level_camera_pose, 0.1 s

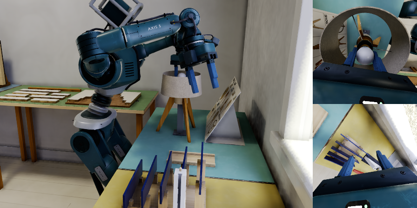R 149 178 845, 25 93 -26, 66 -36 -66, 66. L 130 260 1415, 0 100 -1, -96 0 28, 44. Base. Camera 553, 0 27 96, 100 -1 0
R537545461525593474566464434066 L532565604500600499404500528044 B500500500

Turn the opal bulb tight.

R537545461525593474566464435066 L533565604501600500428501569038
